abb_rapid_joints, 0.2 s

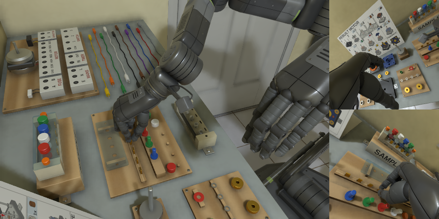R joints 114 39 -113 86 -120 61 -104, 671 -247 34, 9 -2 -100, 95 -29 9, 0, tips 15 38 125, 17 51 125, 7 44 69, -10 40 61, -21 39 55. L joints 115 17 -70 93 -111 103 -110, 531 12 240, 0 0 -100, -100 0 0, 96, tips 15 12 123, 21 -106 124, 4 -106 125, -13 -107 122, -28 -104 102. Torso joints 176. Camera 825 158 517, -39 -63 -67, -86 51 2
T_ROB_R: MoveAbsJ [114.3,39.1,-113.2,86.3,-119.9,60.5,-103.6], vmax, fine, tool0;
T_ROB_R: g_MoveTo 0.0;
T_ROB_R: Set_thumb [14.8,37.9,124.6];
T_ROB_R: Set_index [16.7,50.8,125.3];
T_ROB_R: Set_middle [6.6,43.7,68.9];
T_ROB_R: Set_ring [-9.9,40.0,61.4];
T_ROB_R: Set_little [-20.6,39.0,55.5];
T_ROB_L: MoveAbsJ [115.1,16.8,-70.4,92.9,-110.8,103.2,-110.0], vmax, fine, tool0;
T_ROB_L: g_MoveTo 96.0;
T_ROB_L: Set_thumb [15.0,12.0,123.1];
T_ROB_L: Set_index [21.1,-105.6,124.2];
T_ROB_L: Set_middle [3.9,-106.2,125.3];
T_ROB_L: Set_ring [-12.6,-106.9,121.5];
T_ROB_L: Set_little [-28.2,-104.4,102.2];
Set_torso [176.0];

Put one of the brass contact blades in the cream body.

T_ROB_R: MoveAbsJ [117.3,40.7,-112.3,89.1,-118.1,63.2,-104.7], vmax, fine, tool0;
T_ROB_R: Set_thumb [15.8,47.7,121.5];
T_ROB_R: Set_index [17.6,45.5,123.5];
T_ROB_R: Set_middle [6.6,43.7,67.1];
T_ROB_R: Set_ring [-10.0,40.2,59.3];
T_ROB_R: Set_little [-20.0,38.8,55.0];
T_ROB_L: MoveAbsJ [115.1,16.8,-70.4,93.0,-110.8,103.2,-109.9], vmax, fine, tool0;
